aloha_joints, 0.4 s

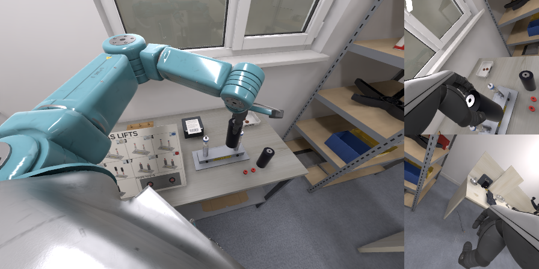R joints 94 58 -89 107 -126 104 -70, 504 -379 280, 0 0 -100, 41 -91 0, 22, tips 16 21 106, 17 72 108, 6 44 74. L joints 103 38 -94 122 59 -98 105, 472 153 309, 0 0 -100, -93 -38 0, 43, tips 16 -16 124, 24 -74 125, 6 -74 126. Torso joints 334. Base. Head 36 48. Camera 123 46 638, 54 39 -74, 59 -81 0
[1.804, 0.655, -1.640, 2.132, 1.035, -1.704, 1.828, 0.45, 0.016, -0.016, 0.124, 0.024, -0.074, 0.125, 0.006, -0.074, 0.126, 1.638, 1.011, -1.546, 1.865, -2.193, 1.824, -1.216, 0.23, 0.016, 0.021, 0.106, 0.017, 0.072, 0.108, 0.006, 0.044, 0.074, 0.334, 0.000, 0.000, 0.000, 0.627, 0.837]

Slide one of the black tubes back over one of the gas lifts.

[1.843, 0.971, -1.655, 2.259, 1.032, -1.616, 1.659, 0.29, 0.017, -0.036, 0.121, 0.023, -0.064, 0.123, 0.006, -0.065, 0.122, 1.635, 1.010, -1.547, 1.864, -2.194, 1.822, -1.215, 0.23, 0.016, 0.021, 0.106, 0.017, 0.072, 0.108, 0.006, 0.044, 0.074, 0.335, 0.000, 0.000, 0.000, 0.626, 0.836]
